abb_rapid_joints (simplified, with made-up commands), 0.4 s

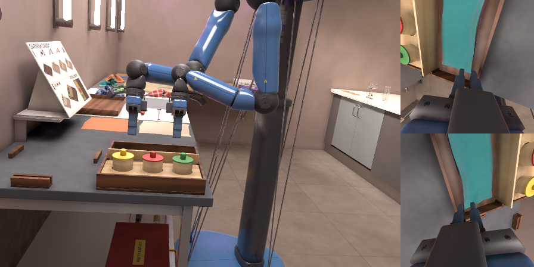R joints -40 26 72 13 -85 -135, 483 179 946, 3 31 -95, 9 95 31, 16. L joints -21 -16 123 -18 -111 9, 322 194 946, 3 30 -95, -9 -95 -31, 16. Torso joints 796. Base. Camera 513 1397 1286, -22 -94 -26, -98 20 10
T_ROB_R: MoveAbsJ [-39.5,26.2,71.8,12.6,-85.2,-134.6], v10, fine, tool0;
T_ROB_R: g_MoveTo 16.0;
T_ROB_L: MoveAbsJ [-20.8,-15.8,123.0,-18.5,-110.8,9.1], v10, fine, tool0;
T_ROB_L: g_MoveTo 16.0;
Set_torso [795.5];
Set_base [0.0,0.0,0.0];

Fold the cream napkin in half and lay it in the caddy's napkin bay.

T_ROB_R: MoveAbsJ [-39.4,26.1,72.2,12.8,-85.4,-134.8], v10, fine, tool0;
T_ROB_L: MoveAbsJ [-21.0,-15.7,123.2,-18.6,-111.3,9.3], v10, fine, tool0;
Set_base [0.0,-1.8,-0.3];
